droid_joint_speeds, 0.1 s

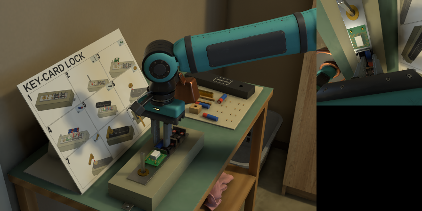R joints -21 8 95 0 77 116, 691 239 70, 0 0 -100, 100 -9 0, 20. Camera 321 1075 701, 36 -79 -50, -92 -40 -2

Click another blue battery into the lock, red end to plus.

[0.12, -0.11, -0.04, 0.00, 0.15, -0.55, 0.82]
